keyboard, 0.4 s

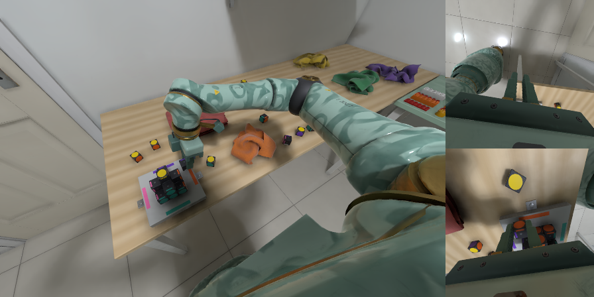R -111 393 256, -16 98 -8, 50 1 -87, 26. L -387 268 -26, 0 100 -1, -43 1 90, 12. Base. Head -30 52. Camera 450, 0 79 61, 100 0 0

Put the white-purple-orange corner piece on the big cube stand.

R> a9 f10 s9 x26
